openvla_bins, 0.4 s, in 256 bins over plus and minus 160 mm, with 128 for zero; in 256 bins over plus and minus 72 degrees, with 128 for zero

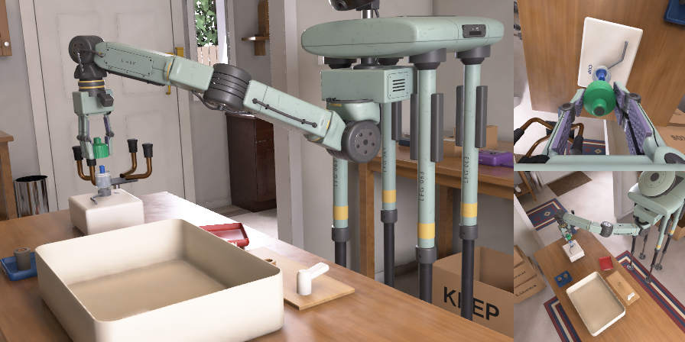R -396 -54 1507, 5 98 21, -75 17 -64, 45. Base. Camera 426, -5 -98 -20

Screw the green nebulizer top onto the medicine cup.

134 137 118 127 112 125 84 128 128 128
